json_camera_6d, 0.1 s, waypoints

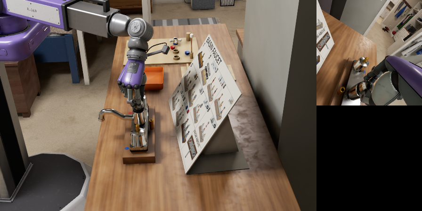R -64 -9 1324, 6 85 53, -30 52 -80, 24, tips 16 27 122, 24 65 123, 6 66 122, -8 29 64, -17 31 56. Camera 824, -4 -85 -53
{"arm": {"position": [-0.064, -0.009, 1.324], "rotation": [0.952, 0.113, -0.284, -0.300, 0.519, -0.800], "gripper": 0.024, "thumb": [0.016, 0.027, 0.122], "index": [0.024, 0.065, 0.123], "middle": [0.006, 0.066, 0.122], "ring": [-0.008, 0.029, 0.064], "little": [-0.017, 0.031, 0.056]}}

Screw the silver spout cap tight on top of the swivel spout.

{"arm": {"position": [-0.065, -0.010, 1.325], "rotation": [0.624, 0.393, -0.675, -0.780, 0.358, -0.513], "gripper": 0.009, "thumb": [0.020, 0.058, 0.108], "index": [0.021, 0.046, 0.118], "middle": [0.005, 0.053, 0.117], "ring": [-0.008, 0.029, 0.063], "little": [-0.017, 0.031, 0.057]}}
